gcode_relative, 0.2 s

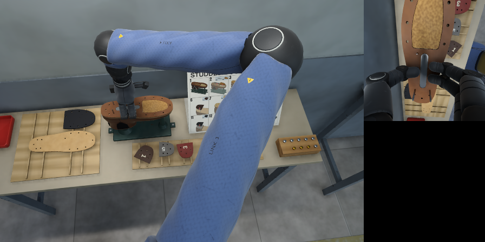R 748 -196 977, 2 2 -100, -100 1 -2, 17, tips 0 -21 159, 15 19 160, -15 19 160. Base. Camera 197 -319 1898, 45 -7 -89, -12 -99 2

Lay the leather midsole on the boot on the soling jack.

G91 G1 X-0.8 Y0.1 Z10.7
